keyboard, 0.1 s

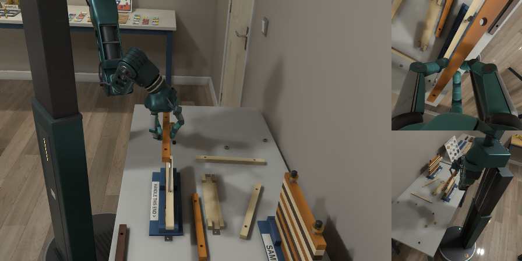R -64 587 984, 6 100 1, -100 6 -6, 20, tips 0 -26 152, 13 7 149, -13 7 149. Base. Camera 864, 3 50 87, 100 -6 0

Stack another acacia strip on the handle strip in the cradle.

> d2 f1 x15
